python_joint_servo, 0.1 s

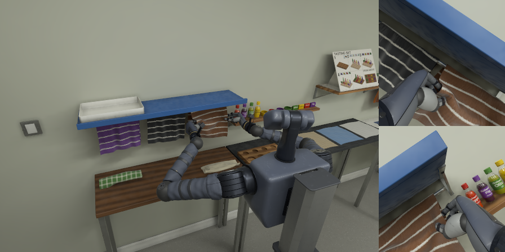R joints 67 39 -65 110 -6 -49 144, 661 -56 1176, 61 78 -15, 78 -55 30, 3, tips 15 34 124, 16 60 125, 7 43 74, -10 41 63, -22 40 57. L joints 51 46 -45 114 1 -43 130, 654 145 1175, 66 -74 -15, -74 -59 -31, 0, tips 9 -37 123, 16 -56 125, 6 -45 73, -10 -41 63, -22 -39 56. Torso joints 682. Base. Camera -568 616 1816, 84 -29 -45, -32 -95 -1
right.servo_j([1.165, 0.684, -1.136, 1.922, -0.100, -0.853, 2.516])
right.gripper.move(0.003)
right.move_thumb(0.015, 0.034, 0.124)
right.move_index(0.016, 0.060, 0.125)
right.move_middle(0.007, 0.043, 0.074)
right.move_ring(-0.010, 0.041, 0.063)
right.move_little(-0.022, 0.040, 0.057)
left.servo_j([0.890, 0.802, -0.781, 1.994, 0.017, -0.757, 2.272])
left.gripper.move(0.000)
left.move_thumb(0.009, -0.037, 0.123)
left.move_index(0.016, -0.056, 0.125)
left.move_middle(0.006, -0.045, 0.073)
left.move_ring(-0.010, -0.041, 0.063)
left.move_little(-0.022, -0.039, 0.056)
torso.move(0.682)
base.move(0.000, 0.000, 0.000)

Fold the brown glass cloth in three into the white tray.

right.servo_j([1.158, 0.677, -1.136, 1.917, -0.110, -0.853, 2.518])
right.gripper.move(0.010)
right.move_thumb(0.015, 0.030, 0.124)
right.move_index(0.015, 0.064, 0.125)
right.move_middle(0.006, 0.043, 0.074)
right.move_ring(-0.010, 0.040, 0.064)
right.move_little(-0.021, 0.040, 0.058)
left.servo_j([0.886, 0.794, -0.782, 1.991, 0.009, -0.758, 2.272])
left.gripper.move(0.021)
left.move_thumb(0.020, -0.025, 0.125)
left.move_index(0.013, -0.073, 0.126)
left.move_middle(0.006, -0.043, 0.075)
left.move_ring(-0.010, -0.041, 0.064)
left.move_little(-0.022, -0.039, 0.058)
